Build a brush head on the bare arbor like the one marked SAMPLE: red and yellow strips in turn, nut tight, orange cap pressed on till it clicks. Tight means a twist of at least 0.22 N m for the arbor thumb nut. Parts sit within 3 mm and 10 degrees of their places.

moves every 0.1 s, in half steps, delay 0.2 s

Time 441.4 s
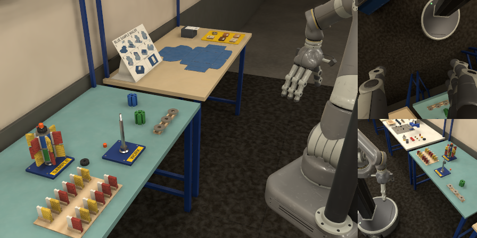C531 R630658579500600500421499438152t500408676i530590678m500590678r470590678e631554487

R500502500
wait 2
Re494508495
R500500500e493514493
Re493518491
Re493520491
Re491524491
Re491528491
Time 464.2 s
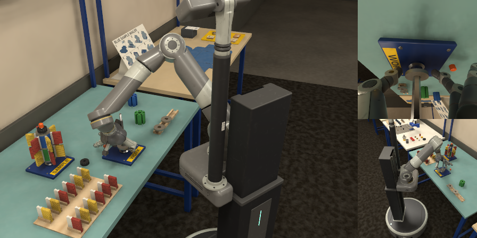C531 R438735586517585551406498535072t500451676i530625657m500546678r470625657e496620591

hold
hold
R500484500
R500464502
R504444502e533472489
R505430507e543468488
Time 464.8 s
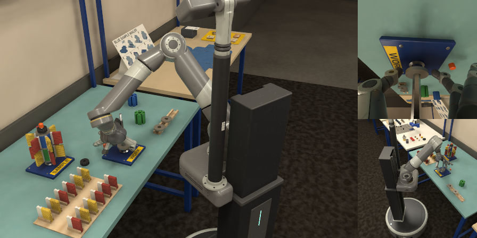C531 R437732586517585551406498535072t500451676i530625657m500546678r470625657e499618589

R508420523498502500500
R512418541498504500500
R514432566496508502500
R514450588494510501500
R512468604492512503500
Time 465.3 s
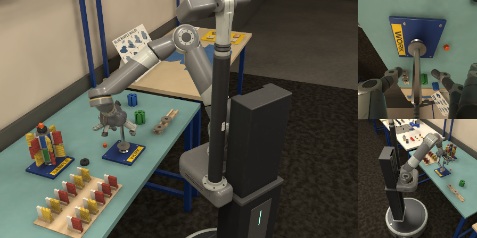C531 R439713591517585549407497536072t500451676i530625657m500546678r470625657e511609586

R511482612494512503500e533502531
R511494616494512503500
R511504616494510503500
R515514612498506504500
R518524608500504502500
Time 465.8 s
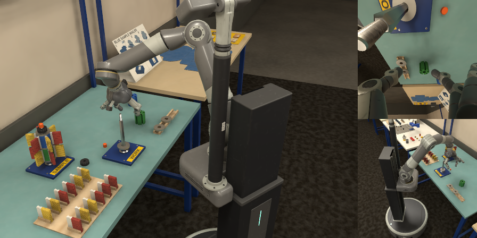C531 R442704619519589541411498546072t500451676i530625657m500546678r470625657e522608592

R520536606e510526547
R521550600
R518558582
R514558562502500502500
R507552533
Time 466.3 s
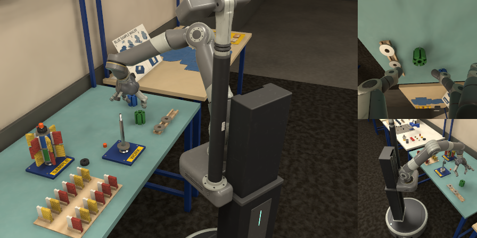C531 R448714652520590538413498550072t500451676i530625657m500546678r470625657e524616606

R503542512
R500524500
hold
R500500498500500500500
hold
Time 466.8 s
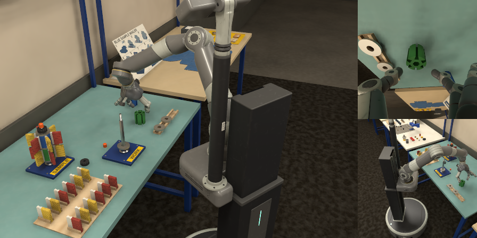C531 R449724658519590538413497550072t500451676i530625657m500546678r470625657e523620611

hold
hold
hold
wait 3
R499514494
R495526489500502500500
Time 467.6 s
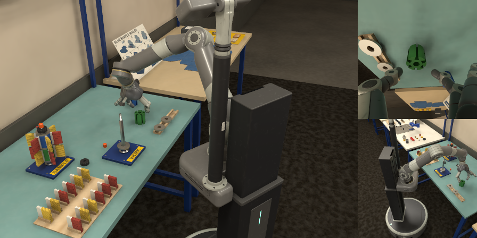C531 R449724658519590538413497550072t500451676i530625657m500546678r470625657e523620610

R497532492e495514514
R498534496
R500532500
R500528500
R500518498
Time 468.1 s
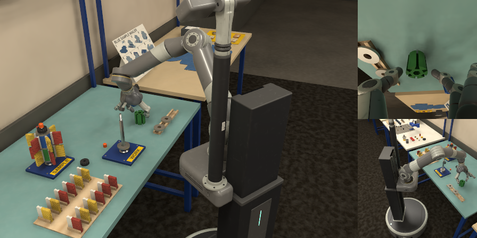C531 R449731657519590538414497551072t500451676i530625657m500546678r470625657e522623613

hold
hold
hold
Rt500505500m500495500
hold
Rt500505500m500495500
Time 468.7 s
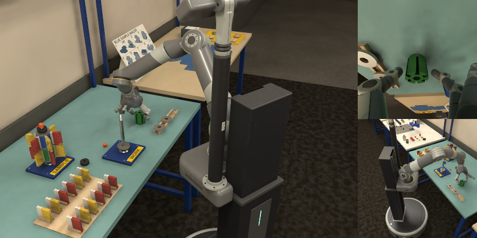C531 R449733656519590538414497550071t500451676i530625657m500546678r470625657e521624614

Rt500505500m500495500
Rt500505500m500495500
Rt500505500m500495500
Rt500505500m500494500
Rt500506500m500494500
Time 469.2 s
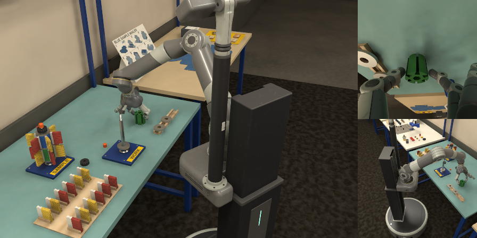C531 R449733656519590538414497550057t500458676i530625657m500538678r470625657e521624614

Rt500504499m500495499
Rt500511497i500497502m500484495r500495504
Rt500518495i500493506m500473491r500493506
Rt500520495i500493506m500470490r500493506
R500492500t500521495i500492506m500469490r500492506
R500478498i500492506r500492506
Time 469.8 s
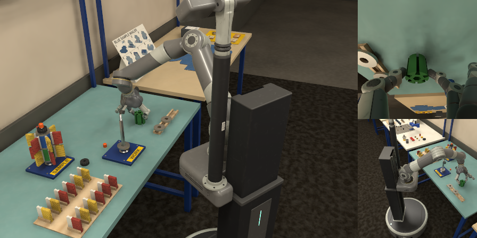C531 R449734656519590538414497550050t500462676i530620661m500535678r470620661e521624614

R497464488i500492506r500492506
R495450469500498500500i500492505r500492505
R493438449i500492505r500492505
R490426435500498500500r500492505e512460455
R487422426i500494503r500492505e513460451
